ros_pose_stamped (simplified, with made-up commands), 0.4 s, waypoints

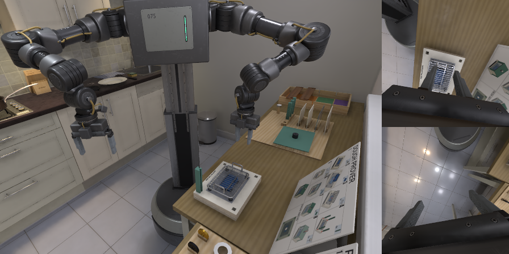R 491 -258 1003, 0 0 -100, 0 100 0, 110. L 351 308 941, 1 0 -100, 57 82 0, 40. Base. Camera 1103 129 1413, -88 -5 -47, -3 100 -6
right_pose: {position: {x: 0.4908, y: -0.2582, z: 1.0031}, orientation: {x: 0.000, y: -1.000, z: 0.000, w: 0.001}}
right_gripper: {position: 0.1100}
left_pose: {position: {x: 0.3506, y: 0.3082, z: 0.9412}, orientation: {x: 0.300, y: 0.954, z: 0.000, w: 0.003}}
left_gripper: {position: 0.0401}
base: {forward: 0.0000, left: 0.0000, turn_left: 0.000}

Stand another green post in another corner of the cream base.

right_pose: {position: {x: 0.4903, y: -0.2579, z: 1.0030}, orientation: {x: 0.000, y: -1.000, z: 0.000, w: 0.000}}
left_pose: {position: {x: 0.2574, y: 0.4331, z: 0.9424}, orientation: {x: 0.292, y: 0.956, z: -0.003, w: 0.001}}
